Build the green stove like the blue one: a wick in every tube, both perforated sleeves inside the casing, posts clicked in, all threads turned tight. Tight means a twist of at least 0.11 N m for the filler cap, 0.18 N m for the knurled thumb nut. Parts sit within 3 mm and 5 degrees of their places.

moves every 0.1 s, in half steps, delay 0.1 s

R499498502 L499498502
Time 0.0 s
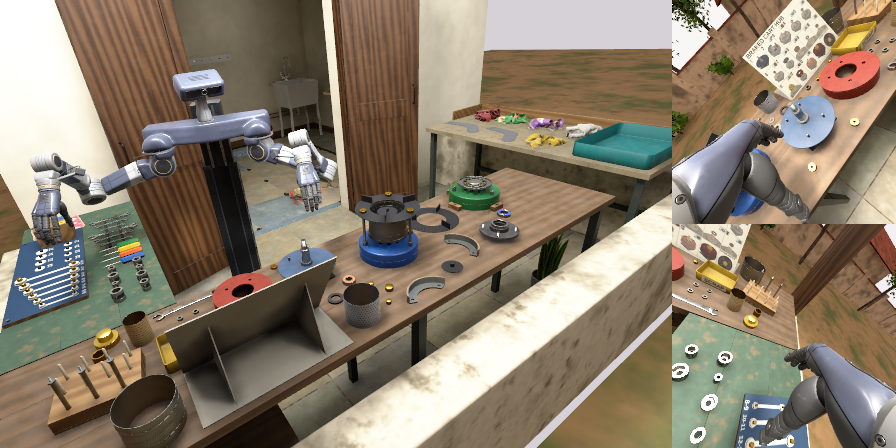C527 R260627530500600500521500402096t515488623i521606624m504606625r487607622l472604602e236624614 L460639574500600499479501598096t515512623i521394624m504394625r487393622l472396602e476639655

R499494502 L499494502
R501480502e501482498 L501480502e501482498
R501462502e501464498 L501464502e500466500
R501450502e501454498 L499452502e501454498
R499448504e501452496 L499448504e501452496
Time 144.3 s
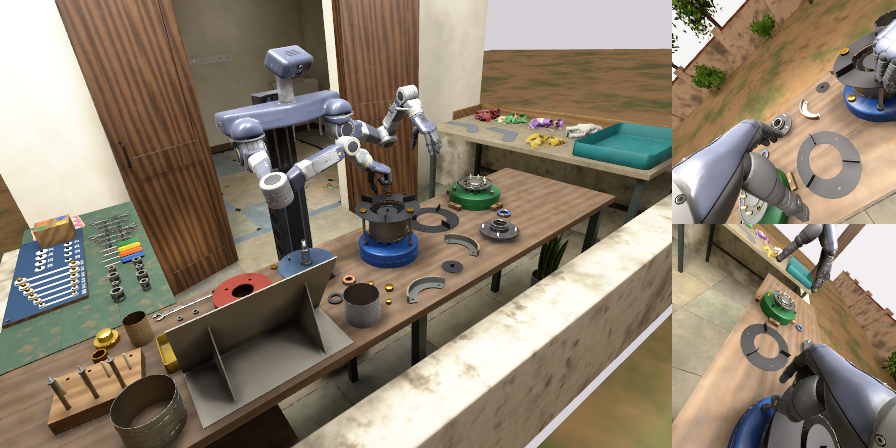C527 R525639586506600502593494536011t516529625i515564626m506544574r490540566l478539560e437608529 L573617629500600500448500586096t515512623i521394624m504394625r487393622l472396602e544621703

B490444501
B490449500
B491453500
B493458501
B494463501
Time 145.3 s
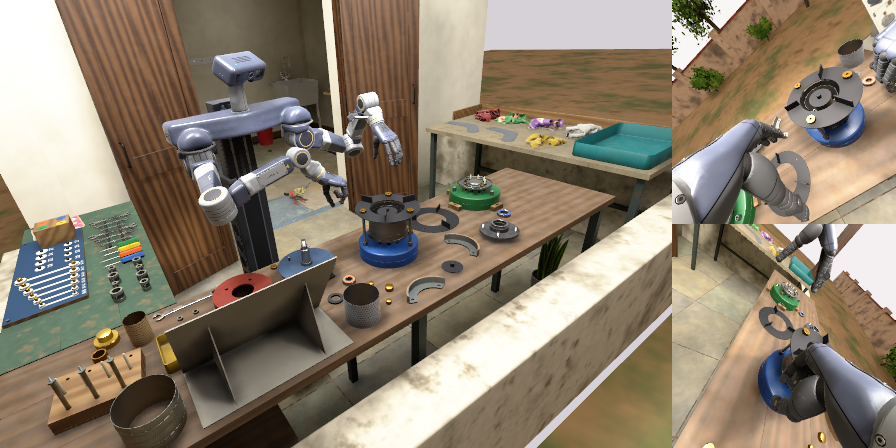C527 R488639568506600502593494536011t516529625i515564626m506544574r490540566l478539560e400608511 L536617611500600500448500585096t515512623i521394624m504394625r487393622l472396602e507621685

hold
hold
hold
hold
hold
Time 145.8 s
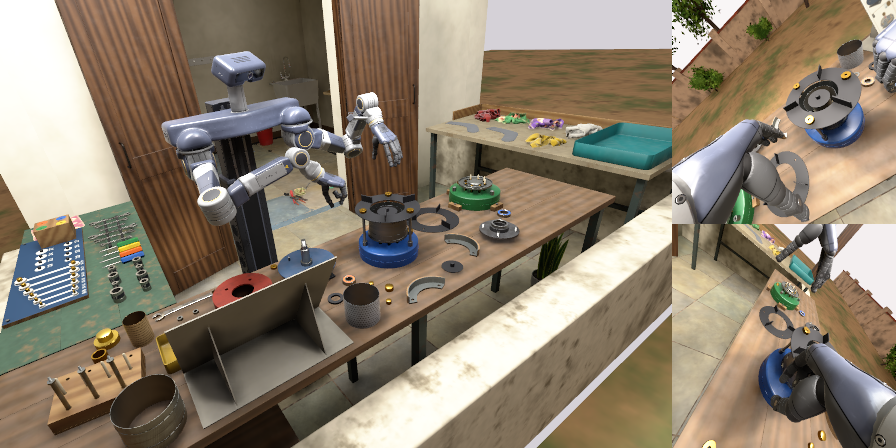C527 R488639568506600502593494536011t516529625i515564626m506544574r490540566l478539560e400608511 L537618611500600500448500585096t515512623i521394624m504394625r487393622l472396602e506621685

hold
hold
hold
R478502480500510500500
R456504457500520500500
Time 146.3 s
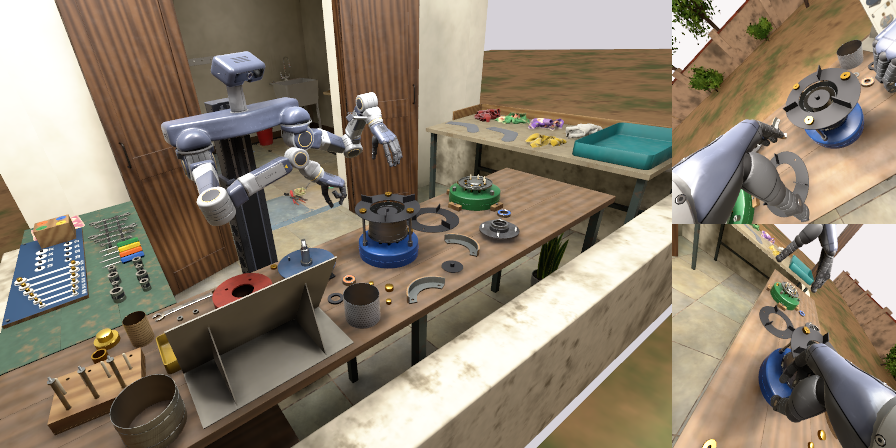C527 R486639566506600502594494534011t516529625i515564626m506544574r490540566l478539560e398608510 L536618611500600500448500585096t515512623i521394624m504394625r487393622l472396602e506621685

R436506437500528500500
R428508427502534501500e413510477
R425510424502536501500e406508481
R425512424499536502500e406510487
R427510425499536502500e410514497
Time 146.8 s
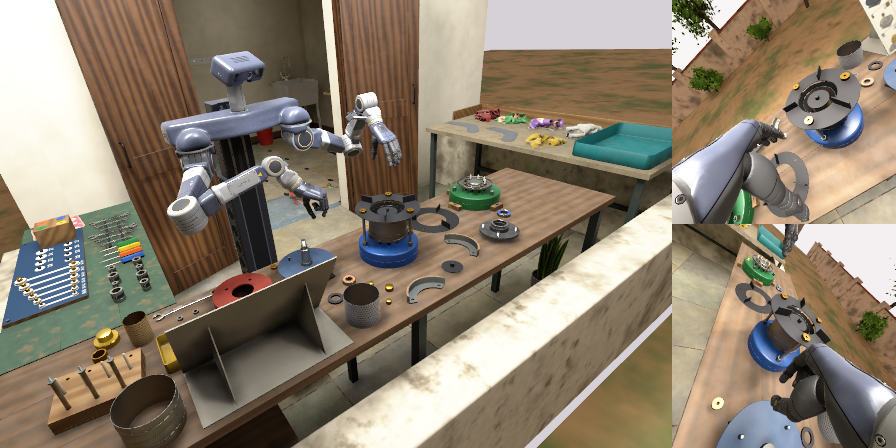C527 R468642547506600501600494503011t516529625i515564626m506544574r490540566l478539560e374611505 L536618611500600500448500585096t515512623i521394624m504394625r487393622l472396602e506621685

R427510425501536502500e408512502
R425510424501536502500e407510508
R423508424499536502500e409510515
R425506424499536502500e414512520
R427506425502534501500e421508526
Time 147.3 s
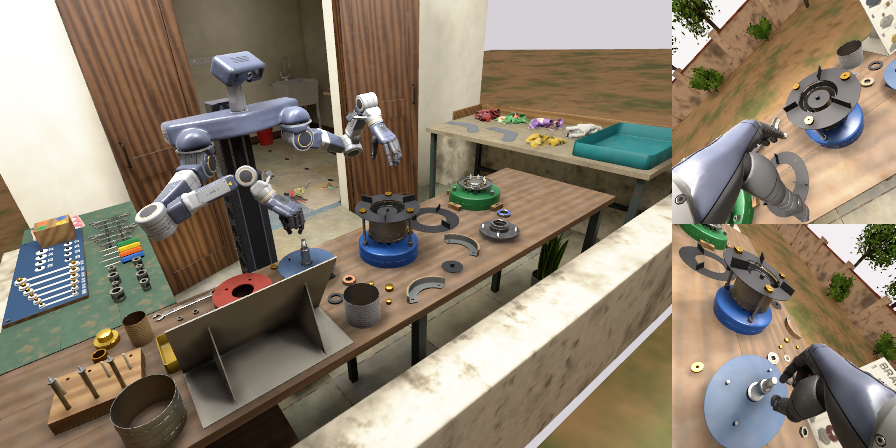C527 R448644526505600500595495469011t516529625i515564626m506544574r490540566l478539560e349615508 L536617611500600500448500585096t515512623i521394624m504394625r487393622l472396602e506621685

R425504424502534501500e421506531
R425500424499536502500e430504531
R426500422499536502500e437502533
R427500423499536502500e444502533
R427498425499536502500e450502532
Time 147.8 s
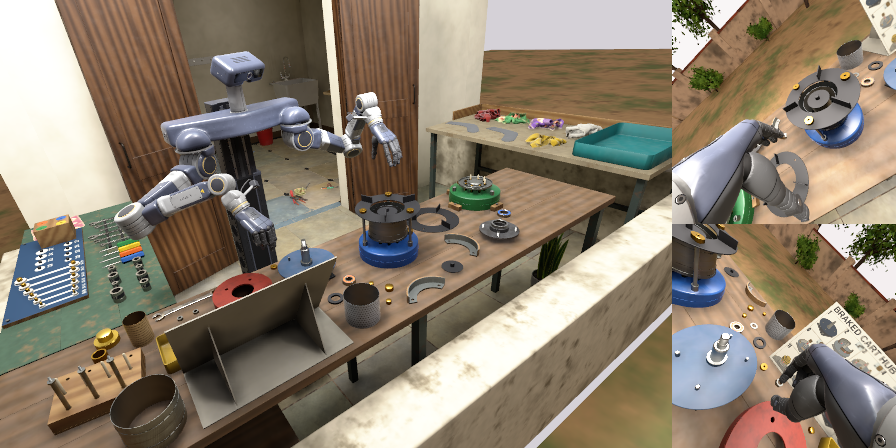C527 R429645504504600499580496440011t516529625i515564626m506544574r490540566l478539560e329616517 L536617611500600500448500585096t515512623i521394624m504394625r487393622l472396602e506621685

R427498425502536501500e454500531
R426500422502536501500e461498529
R426500422499536502500e469498525
R425498424499536502500e473496522
R427498425499536502500e479496517
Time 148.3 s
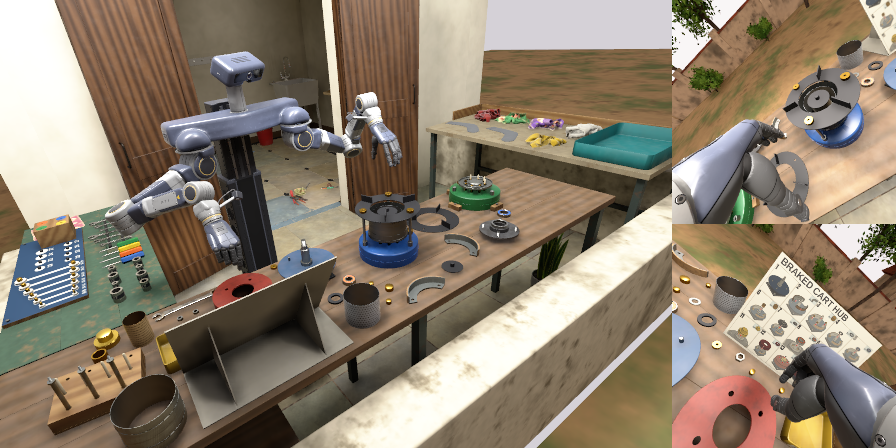C527 R409645483503600499555497416011t516529625i515564626m506544574r490540566l478539560e319616525 L536617611500600500448500585096t515512623i521394624m504394625r487393622l472396602e507621685

R427502425499536502500e484496514
R427506425501536502500e489498510
R427508425500536500500e492498508
R427512425500536500500e495500505
R427516425499536502500e500502500
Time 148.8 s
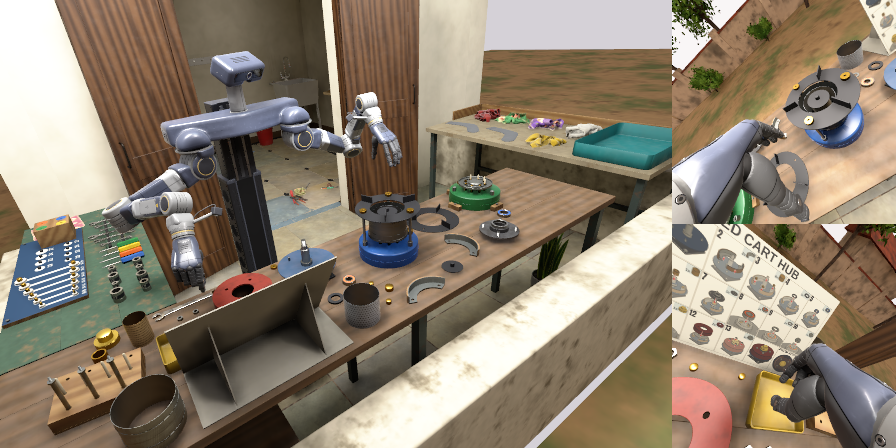C527 R389647462502600499524499403011t516529625i515564626m506544574r490540566l478539560e316616528 L536617611500600500448500585096t515512623i521394624m504394625r487393622l472396602e506621685

R429518425499536502500e503498495
R428522427499536502500e509498490
R428522427499536502500e514500487
R430522428500536500500e517496482
R430524428500536500500
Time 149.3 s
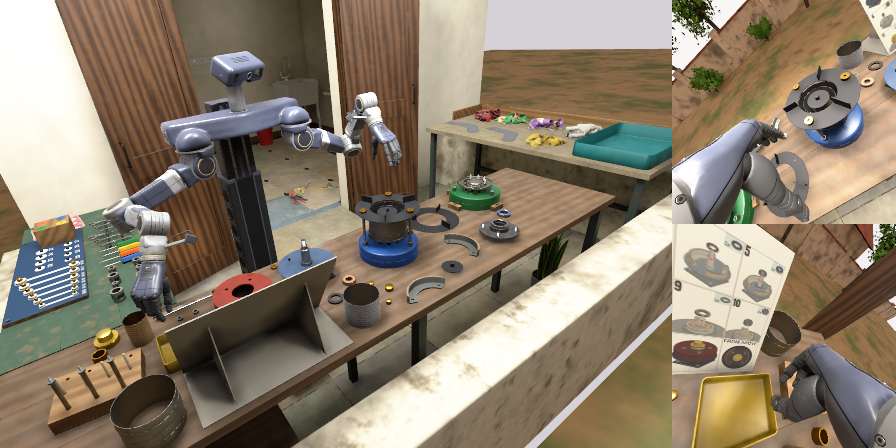C527 R370653441501600500490500401011t516529625i515564626m506544574r490540566l478539560e318615525 L536617611500600500448500585096t515512623i521394624m504394625r487393622l472396602e506621685

R430524428499536502500
R432520428499534502500
R443516441499528502500
R457512458498520501500e523486477
R477504477498512501500e514490487
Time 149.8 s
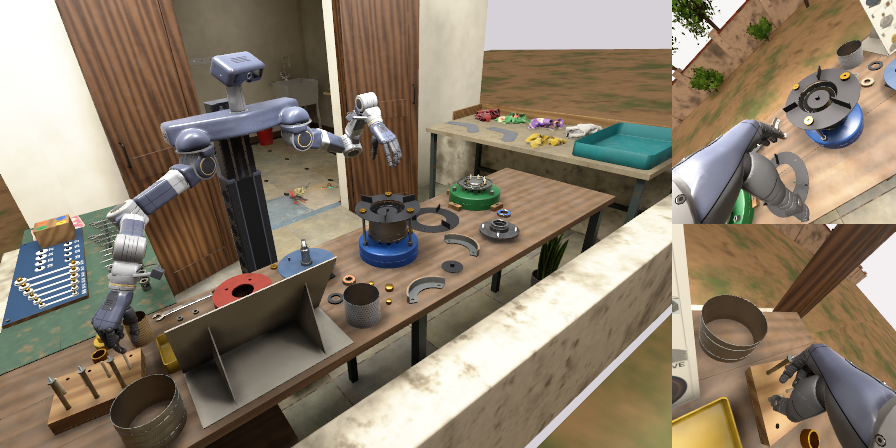C527 R353659424500600501463500407011t516529625i515564626m506544574r490540566l478539560e326614519 L536617611500600500448500585096t515512623i521394624m504394625r487393622l472396602e506621685

R492500492
hold
hold
hold
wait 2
R503498505
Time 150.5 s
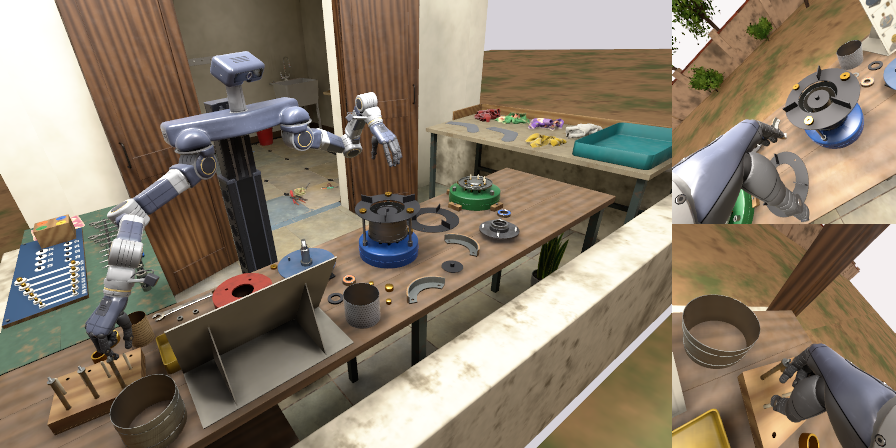C527 R352659423500600500461500408011t516529625i515564626m506544574r490540566l478539560e327613518 L536617611500600500448500585096t515512623i521394624m504394625r487393622l472396602e506621685

hold
hold
hold
R488506513
R477516523
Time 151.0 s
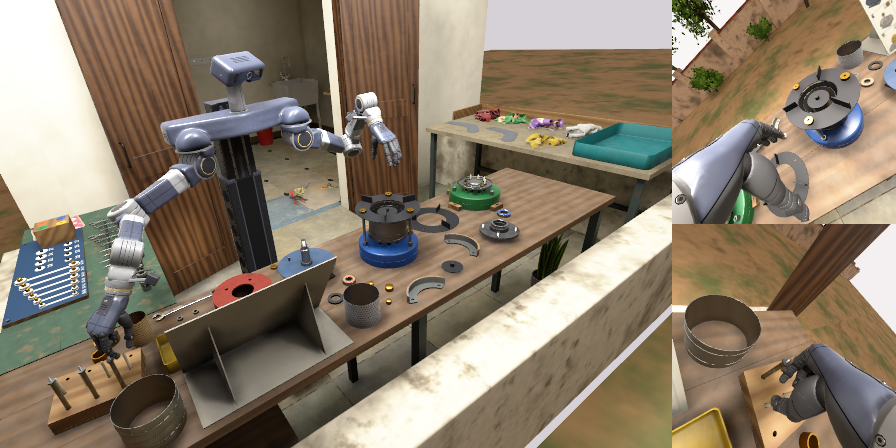C527 R352660424499600500461500408011t516529625i515564626m506544574r490540566l478539560e326614519 L536617611500600500448500585096t515512623i521394624m504394625r487393622l472396602e506621685

R475524522
R486528515
R496532507
R499530502
R500518500
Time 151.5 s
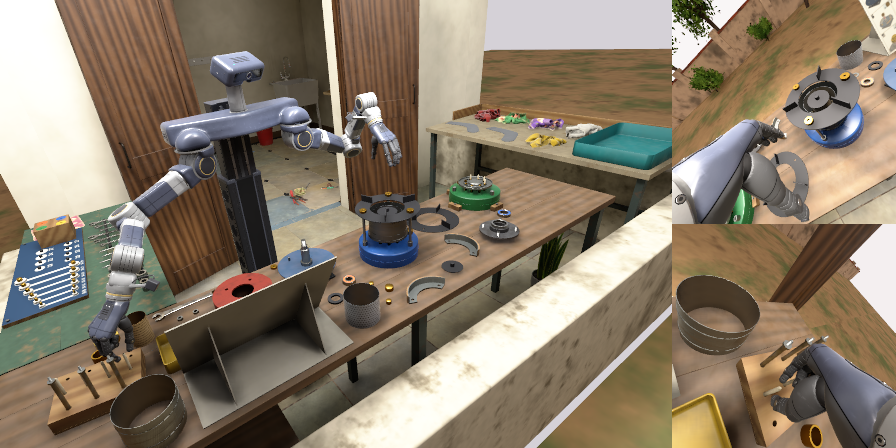C527 R349668427500600500461500408011t516529625i515564626m506544574r490540566l478539560e323619523 L536617611500600500448500585096t515512623i521394624m504394625r487393622l472396602e506621685

R499506502
hold
hold
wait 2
Rt499507499i500495500
hold
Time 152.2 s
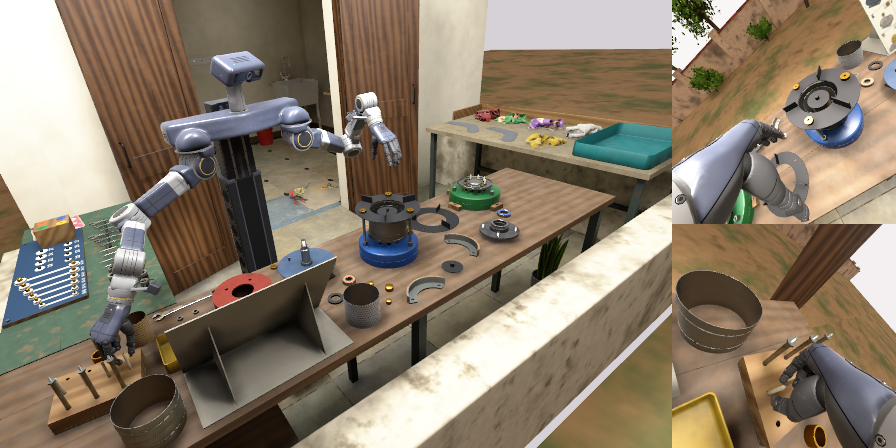C527 R349669427500600500461500408010t515529625i515564626m506544574r490540566l478539560e324620523 L536617611500600500448500585096t515512623i521394624m504394625r487393622l472396602e506621685

Rt500506500i501494500
Rt500504500i501494500
Rt500504500i501494500
Rt500505500i500494500
Rt500502499i500497499
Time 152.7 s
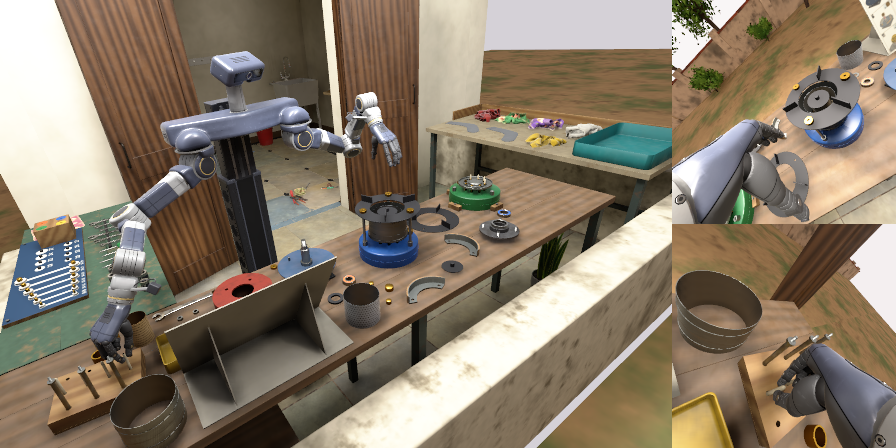C527 R349669427500600500461500408000t515537625i516556626m506544574r490540566l478539560e324619523 L536617611500600500448500585096t515512623i521394624m504394625r487393622l472396602e506621685

Rt501506498i501494497m500500498r500500497l501500498
Rm500500497
Rt501508498i501493498m500500497r500500497l501500497
Rm500500497r500500497
Ri501492498m500500497r500500497l500500498
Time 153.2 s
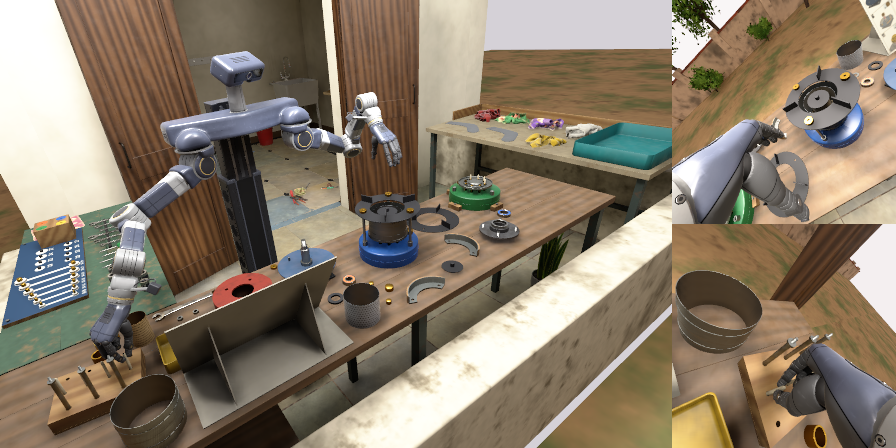C527 R349669427500600500461500408000t515538624i516555626m506544571r490540563l479539557e324620523 L536617611500600500448500585096t515512623i521394624m504394625r487393622l472396602e506621685

hold
R498486501m500500497r500501498l500501498
R498462501e495480495
R499444502e492466492
R501438502
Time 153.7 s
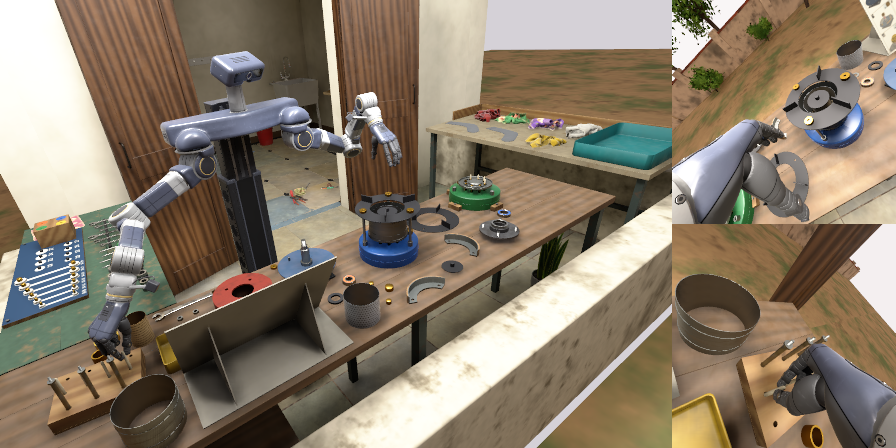C527 R349663427500600500461500408000t515538625i516555626m507544567r490541560l479540554e322616522 L536617611500600500448500585096t515512623i521394624m504394625r487393622l472396602e506621685

R499442504r500501499l500500499
R499450502
R499460502
R499466502
R499476502
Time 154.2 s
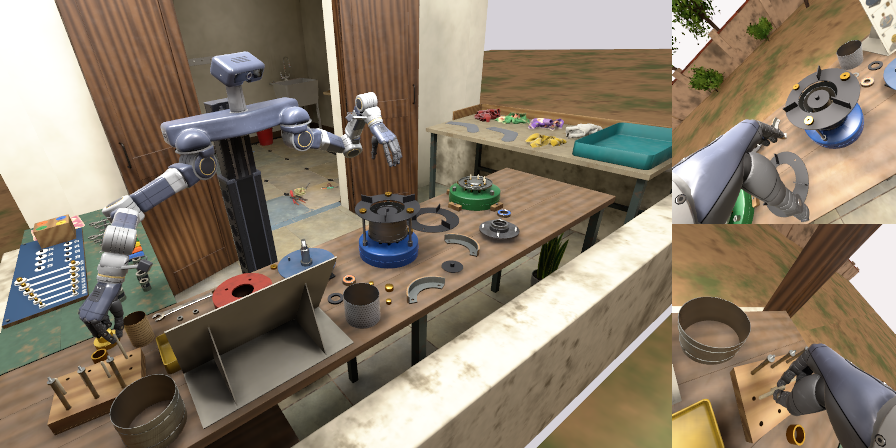C527 R349650427500600500461500408000t515538625i516555626m507544567r490542559l478540553e322610521 L536617611500600500448500585096t515512623i521394624m504394625r487393622l472396602e506621685

R499488502
hold
hold
hold
B500502500
B500507500
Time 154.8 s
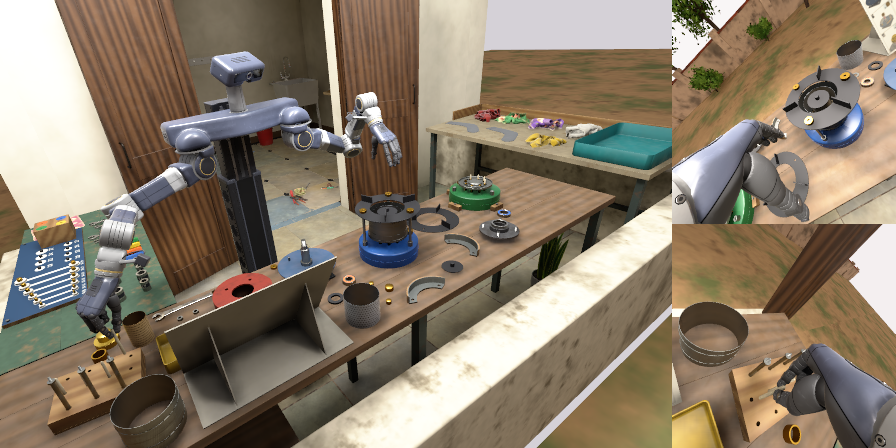C527 R349648427500600500461500408000t515538625i516555626m507544567r490542559l478540553e322610521 L536617611500600500448500585096t515512623i521394624m504394625r487393622l472396602e507621685

B500515500
B500523500
R505494505 B499531500
B499538501
B499545501
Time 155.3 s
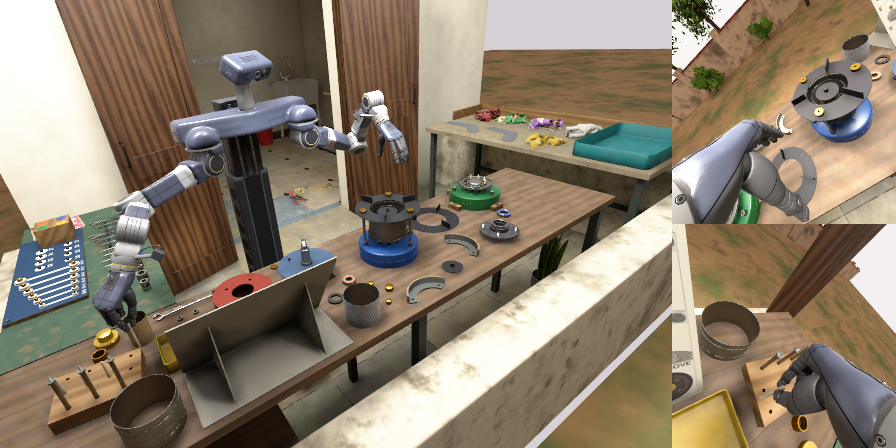C527 R360648435500600500461500408000t515538625i516555626m507544567r490542559l478540553e333610529 L547617619500600500448500585096t515512623i521394624m504394625r487393622l472396602e517621693

B499551500
B499556500
B499560501
B499564501
B499567500
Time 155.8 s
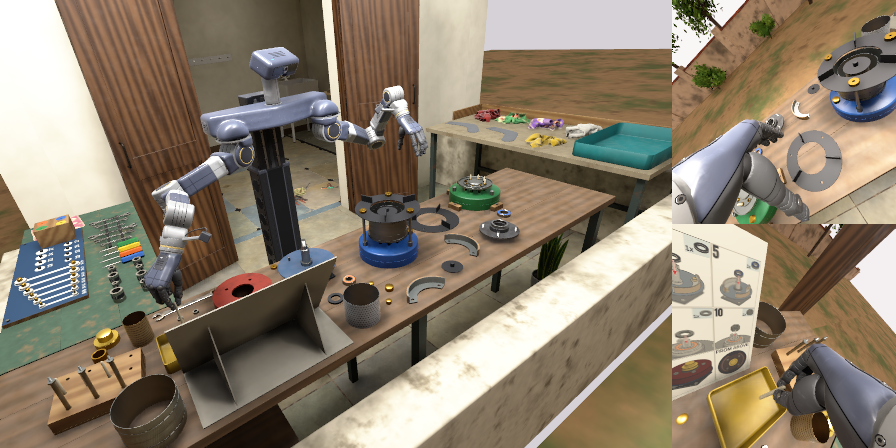C527 R385648454500600500461500408000t515538625i516555626m507544567r490542559l478540553e358610548 L571617639500600500448500585096t515512623i521394624m504394625r487393622l472396602e542621712

B500569500
B499570501
B499571501
B499571501
B499569501
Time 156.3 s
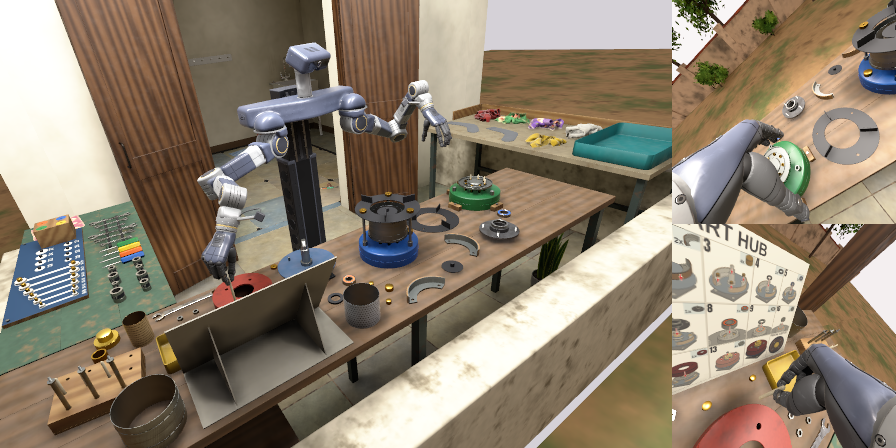C527 R416648477500600500461500408000t515538625i516555626m507544567r490542559l478540553e389610571 L602617662500600500448500585096t515512623i521394624m504394625r487393622l472396602e573621736

B499566501
B499563500
B499559500
B499555500
B499549501
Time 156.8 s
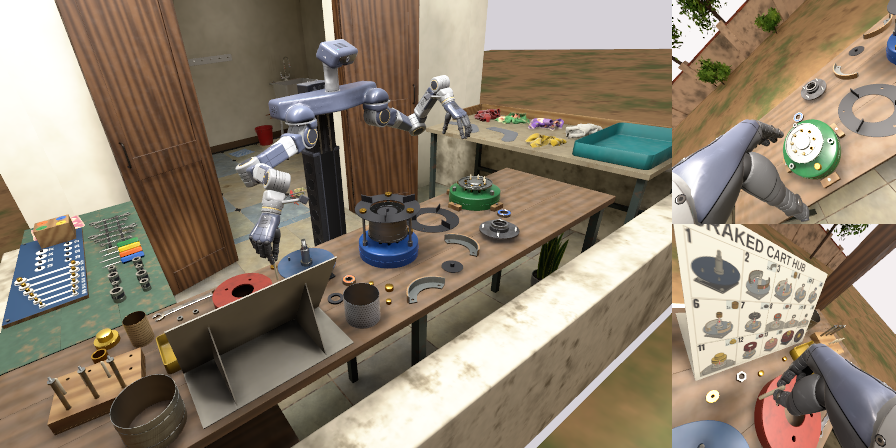C527 R443648498499600500461500408000t515538625i516555626m507544567r490542559l478540553e415610591 L629618683500600500447500585096t515512623i521394624m504394625r487393622l472396602e599621757

B499543501
B500536500
B500529500
B500521500
B500513500
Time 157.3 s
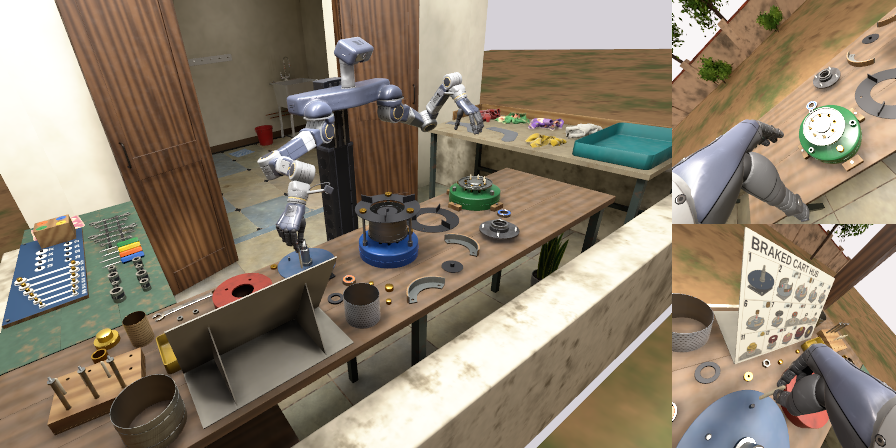C527 R459648509499600500462499408000t515538625i516555626m507544567r490542559l478540553e430610602 L644618695500600500447500585096t515512623i521394624m504394625r487393622l472396602e614621768

B500506500
hold
hold
hold
hold
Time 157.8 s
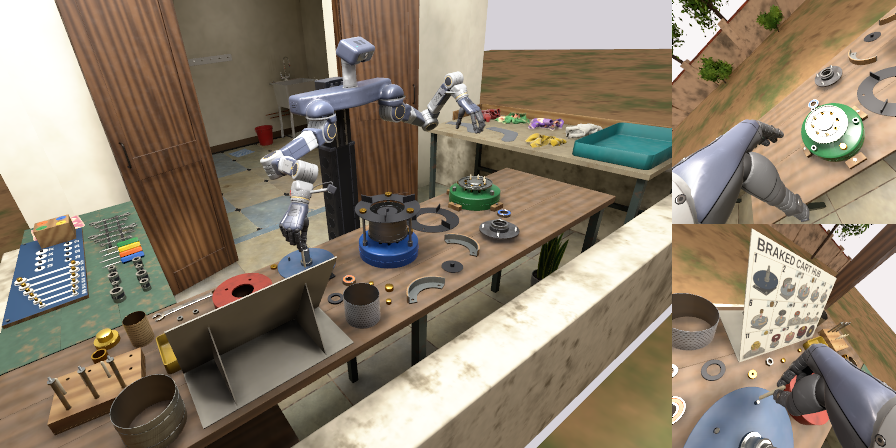C527 R459648510500600500462500408000t515538625i516555626m507544567r490542559l478540553e431610603 L645617695500600500447500585096t515512623i521394624m504394625r487393622l472396602e615621769

hold
R499466502
R499434502
R499408502
R499396504e506442487
